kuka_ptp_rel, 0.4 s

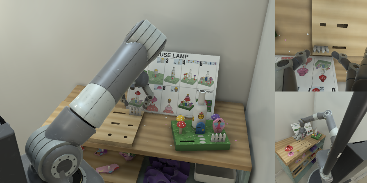R joints 5 51 51 88 -62 72 -90, 597 295 84, -2 3 -100, -58 81 3, 64, tips 0 -45 176, 30 125 157, 0 43 178, -30 124 158. Torso joints 771. Camera -173 -591 828, 57 65 -50, 75 -66 0

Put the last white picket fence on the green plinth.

PTP_REL {A1 -0.51, A2 1.48, A3 -1.01, A4 0.47, A5 -0.49, A6 -2.16, A7 1.44}
GRIP(64.6)
